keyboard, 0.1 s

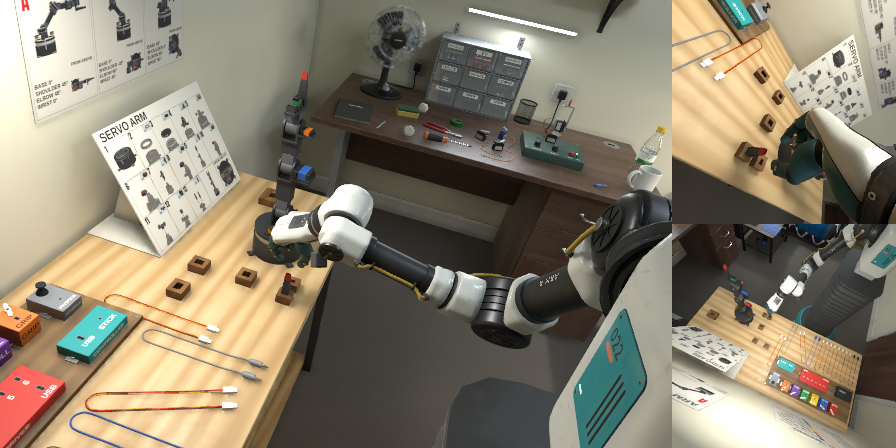R 16 641 818, 9 94 33, -96 0 28, 18, tips 15 24 124, 15 70 126, 7 44 74, -10 40 66, -22 39 59. Base. Camera 758, 10 55 83, 99 -17 0

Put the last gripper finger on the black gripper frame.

> f2 x1
